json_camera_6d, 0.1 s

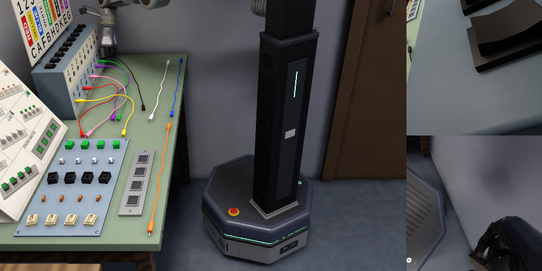R 419 -227 1724, 27 95 14, -39 -2 92, 9, tips 18 30 107, 18 65 108, 6 43 74, -10 40 66, -21 39 60. L -427 -330 1688, -18 74 65, -18 -67 72, 1, tips 13 -35 106, 18 -56 110, 7 -45 62, -10 -43 56, -22 -42 51. Base. Camera 1531, -4 -81 -58
{"right": {"position": [0.419, -0.227, 1.724], "rotation": [-0.879, 0.304, -0.367, -0.392, -0.023, 0.920], "gripper": 0.009, "thumb": [0.018, 0.030, 0.107], "index": [0.018, 0.065, 0.108], "middle": [0.006, 0.043, 0.074], "ring": [-0.010, 0.040, 0.066], "little": [-0.021, 0.039, 0.060]}, "left": {"position": [-0.427, -0.330, 1.688], "rotation": [-0.968, -0.013, -0.250, -0.176, -0.673, 0.718], "gripper": 0.001, "thumb": [0.013, -0.035, 0.106], "index": [0.018, -0.056, 0.110], "middle": [0.007, -0.045, 0.062], "ring": [-0.010, -0.043, 0.056], "little": [-0.022, -0.042, 0.051]}, "base": [0.000, 0.000, 0.000]}

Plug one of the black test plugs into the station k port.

{"right": {"position": [0.418, -0.227, 1.724], "rotation": [-0.879, 0.303, -0.368, -0.392, -0.023, 0.919], "gripper": 0.009, "thumb": [0.017, 0.029, 0.106], "index": [0.018, 0.065, 0.108], "middle": [0.006, 0.043, 0.074], "ring": [-0.010, 0.040, 0.066], "little": [-0.021, 0.039, 0.059]}, "left": {"position": [-0.423, -0.331, 1.686], "rotation": [-0.970, -0.012, -0.244, -0.173, -0.673, 0.720], "gripper": 0.005, "thumb": [0.013, -0.031, 0.106], "index": [0.019, -0.059, 0.109], "middle": [0.007, -0.045, 0.062], "ring": [-0.011, -0.044, 0.055], "little": [-0.021, -0.042, 0.051]}, "base": [0.000, 0.000, 0.000]}
